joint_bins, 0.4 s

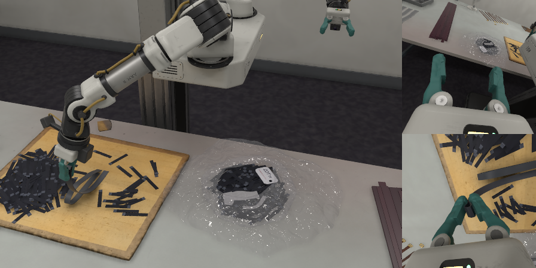R joints 71 65 -58 94 -120 -42 34, -164 -618 138, -28 -13 -95, 2 99 -14, 2. L joints 50 37 32 123 -122 -71 -149, 392 110 261, 8 -97 -23, -100 -8 1, 72. Torso joints 666. Camera 370 -1316 838, -23 78 -58, 96 28 0

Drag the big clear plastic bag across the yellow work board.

131 121 138 145 132 143 111 5 128 128 128 128 128 128 128 255 128
